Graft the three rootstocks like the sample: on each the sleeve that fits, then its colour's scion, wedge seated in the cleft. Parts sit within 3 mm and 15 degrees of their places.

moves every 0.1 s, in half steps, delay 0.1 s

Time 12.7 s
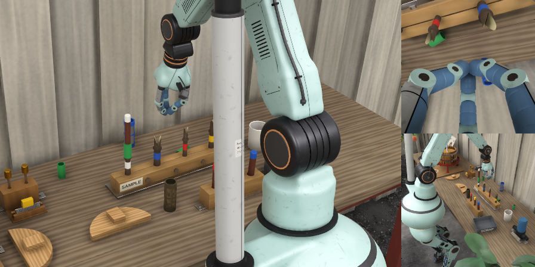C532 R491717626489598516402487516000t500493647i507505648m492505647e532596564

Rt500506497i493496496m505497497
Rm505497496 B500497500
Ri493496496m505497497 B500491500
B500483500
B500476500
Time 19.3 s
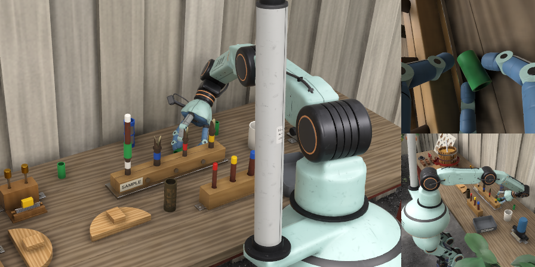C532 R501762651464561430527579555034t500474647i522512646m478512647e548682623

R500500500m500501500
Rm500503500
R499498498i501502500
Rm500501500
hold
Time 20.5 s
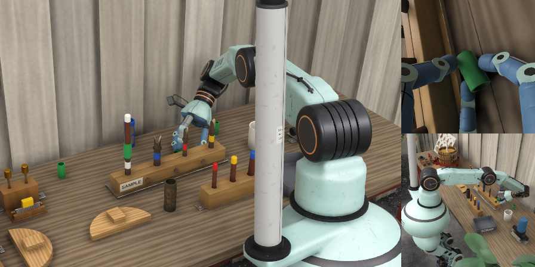C532 R501762651464561430528579555026t500480646i519510646m482510646e548682623

Rm511494495
Rt500503499i491497496m508497496
Rt500501500i492498497m508498497
hold
R500498500i493499497m507499497
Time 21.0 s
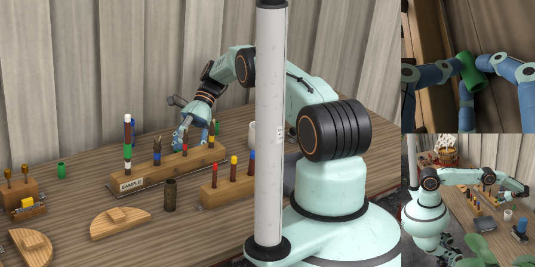C532 R501762651464561430528579555020t500484644i518508645m483508645e548682623

R498486501
R497472502502500499500t500501500i493499498m506500498
R495472504509500495500
R493478503518500491500i494499498
R493484503524498486500t500500499
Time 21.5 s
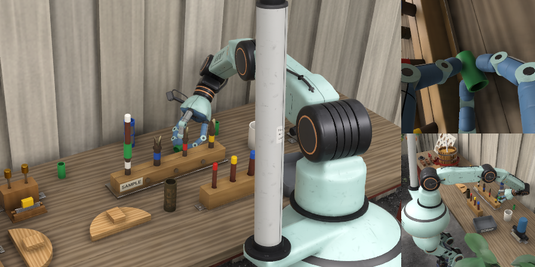C532 R500758652465565433530576558021t500484645i518508646m483508645e546671623

R493484503529498485500t500499500i495500498m505500499
R493484503532500485500i495501498m504500499
R493484503532500485500t500501500i494499498m505498498
R493486503530500483500i493498497m506498497
R491486505530500483500
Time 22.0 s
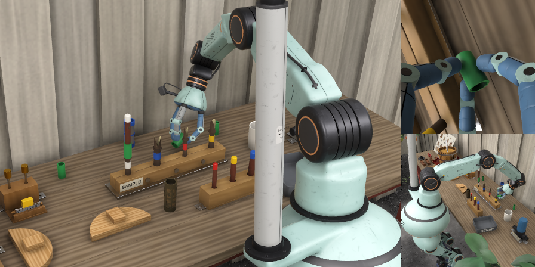C532 R499754653476585454539552576021t500483645i518509645m482509645e540649616

R493486503530500483500
R493486503529498485500i494499498
R496492501518498491500
hold
Rm505499498
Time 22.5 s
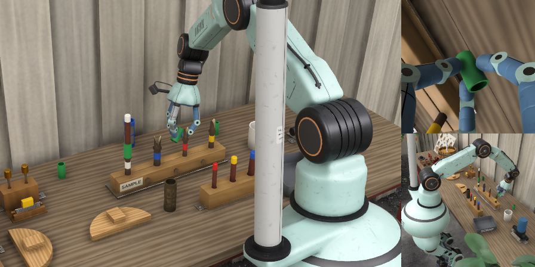C532 R497752654487596474543529585021t500484645i518508645m483508645e537638610

Rt500502499i492498497m507498498
R500500500t500506497i487495494m512495495
Rt500507496i486494493m513494494
Rt500506497i486495493m514494493
Ri486495493
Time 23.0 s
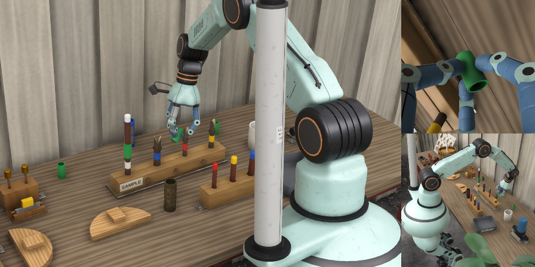C532 R497752654487596474543529585018t500486643i517507645m483507645e537638611

Rt500504498
Rm514496493
R500496500500504500500
R500478500498514491500i485496493m514496494
R499456498497526480500
